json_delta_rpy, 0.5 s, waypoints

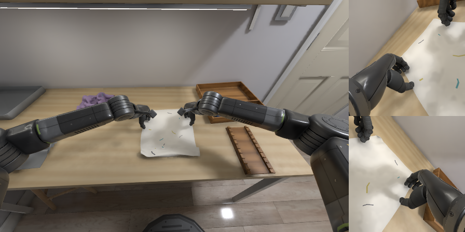R 591 -107 26, 3 1 -100, 96 28 3, 40, tips 15 19 125, 21 74 125, 4 75 126, -12 75 122, -27 76 109. L 582 115 26, 2 -1 -100, -97 24 -2, 40, tips 15 -19 125, 21 -74 125, 4 -74 126, -12 -75 121, -28 -77 109. Base. Head -3 36. Camera 168 -5 497, 69 -4 -72, -5 -100 1

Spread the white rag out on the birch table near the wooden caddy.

{"right": {"position": {"x": -2.3, "y": 0.1, "z": -7.0}, "rotation": {"roll": 0.0, "pitch": -0.6, "yaw": 0.0}, "thumb": {"thumb_x": 0.0, "thumb_y": -0.4, "thumb_z": 0.1}, "index": {"index_x": 0.1, "index_y": 0.1, "index_z": 0.7}, "ring": {"ring_x": -0.8, "ring_y": -0.1, "ring_z": 0.4}, "little": {"little_x": 0.2, "little_y": -0.1, "little_z": 0.3}}, "left": {"position": {"x": 1.0, "y": 0.1, "z": -7.2}, "thumb": {"thumb_x": 0.0, "thumb_y": -0.1, "thumb_z": 0.0}, "index": {"index_x": 0.0, "index_y": -0.1, "index_z": 0.0}, "middle": {"middle_x": 0.1, "middle_y": -0.1, "middle_z": 0.3}, "ring": {"ring_x": 0.1, "ring_y": 0.6, "ring_z": -0.1}, "little": {"little_x": -0.6, "little_y": -0.2, "little_z": -0.2}}, "base": {"forward": 0.1, "left": -0.2, "turn_left": 0.0}, "head": {"pan": 0.0, "tilt": 0.1}}
